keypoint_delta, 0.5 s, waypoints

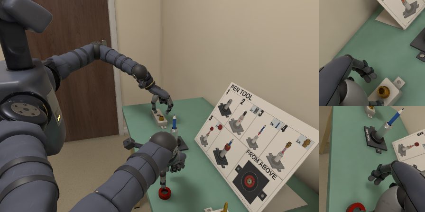R 27 514 546, 0 100 0, 30 0 96, 61, tips 15 9 124, 24 85 126, 6 85 125, -10 40 66, -22 39 59. L 13 490 975, 0 100 0, -100 0 0, 41, tips 15 -18 125, 23 -74 126, 6 -75 125, -10 -40 66, -21 -39 59. Base. Camera 564, 0 43 90, 100 -1 0

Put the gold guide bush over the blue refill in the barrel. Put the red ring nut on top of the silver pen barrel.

R493500471500500496502500504t500499500i500500500m500500500r500500500l500500501 L500500500505499500496499500t500501500i500500500m500500500r500500500l499500499 B500500500
